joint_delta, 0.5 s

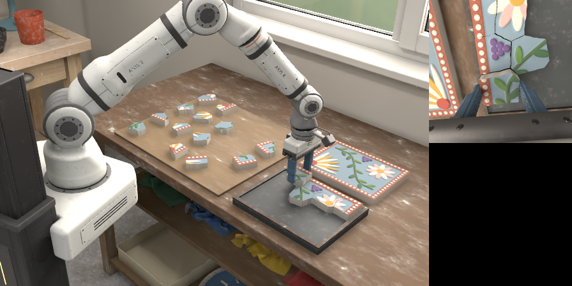R joints 49 48 91 0 41 58, 451 -449 58, 0 0 -100, -96 29 0, 60. Torso joints 527. Base. Camera -742 -825 873, 76 41 -51, 48 -88 1

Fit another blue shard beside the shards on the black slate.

R501513498500490499488 B500500500
